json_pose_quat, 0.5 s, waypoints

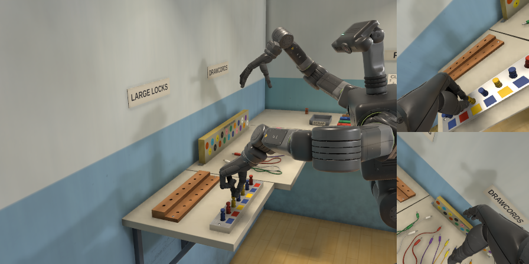R 478 -294 325, 0 0 -100, 100 0 0, 96, tips 15 -12 123, 21 106 124, 4 106 125, -13 107 122, -28 104 102. L 477 236 67, 1 0 -100, -99 16 -1, 0, tips 14 -37 125, 18 -48 125, 6 -44 74, -10 -41 66, -22 -39 59. Base. Camera 266 1295 583, 28 -92 -28, -96 -28 -4
{"right": {"position": [0.478, -0.294, 0.325], "rotation": [0.001, 0.707, 0.707, 0.001], "gripper": 0.096, "thumb": [0.015, -0.012, 0.123], "index": [0.021, 0.106, 0.124], "middle": [0.004, 0.106, 0.125], "ring": [-0.013, 0.107, 0.122], "little": [-0.028, 0.104, 0.102]}, "left": {"position": [0.477, 0.236, 0.067], "rotation": [0.005, -0.647, 0.763, -0.005], "gripper": 0.000, "thumb": [0.014, -0.037, 0.125], "index": [0.018, -0.048, 0.125], "middle": [0.006, -0.044, 0.074], "ring": [-0.010, -0.041, 0.066], "little": [-0.022, -0.039, 0.059]}, "base": [0.000, 0.000, 0.000]}

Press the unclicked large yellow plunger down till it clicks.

{"right": {"position": [0.479, -0.294, 0.325], "rotation": [0.000, 0.707, 0.707, -0.001]}, "left": {"position": [0.474, 0.237, 0.052], "rotation": [0.002, -0.647, 0.762, 0.000], "thumb": [0.015, -0.044, 0.123], "index": [0.018, -0.050, 0.124], "middle": [0.006, -0.044, 0.073], "little": [-0.021, -0.040, 0.059]}, "base": [0.001, 0.000, 0.000]}
